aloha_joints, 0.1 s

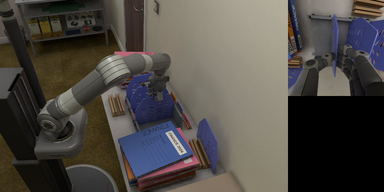R joints 14 44 58 98 -53 66 -68, 550 294 221, -3 13 -99, -25 96 14, 0, tips 0 -13 175, 30 9 178, 0 9 178, -30 9 178. Torso joints 731. Base. Camera 413 -758 1181, 5 74 -67, 100 -5 1
[0.239, 0.763, 1.007, 1.718, -0.925, 1.152, -1.193, 0.00, 0.000, -0.013, 0.175, 0.030, 0.009, 0.178, 0.000, 0.009, 0.178, -0.030, 0.009, 0.178, 0.731, 0.000, 0.000, 0.000]

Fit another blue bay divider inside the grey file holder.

[0.237, 0.766, 1.003, 1.722, -0.927, 1.143, -1.187, 0.00, 0.000, 0.005, 0.166, 0.030, -0.002, 0.173, 0.000, 0.000, 0.174, -0.030, -0.002, 0.173, 0.732, 0.000, 0.000, 0.000]
